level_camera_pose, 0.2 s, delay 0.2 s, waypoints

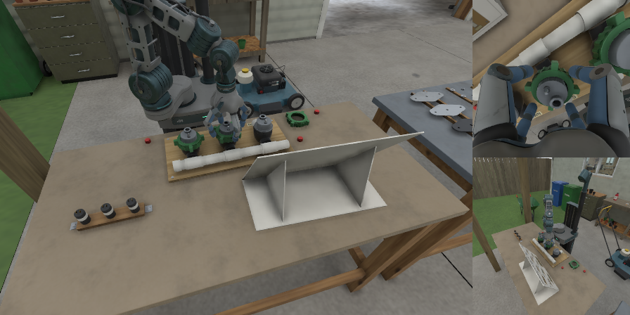R -35 549 680, 0 100 0, -47 0 88, 94, tips 0 -57 158, 56 0 157, 0 56 158, -56 0 157. Base. Camera 647, -1 72 70, 100 1 0
R491637420500600500453500588094t500500500i500500500m500500500r500500500 B500500500

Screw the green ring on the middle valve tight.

R491639420500600500446500584094
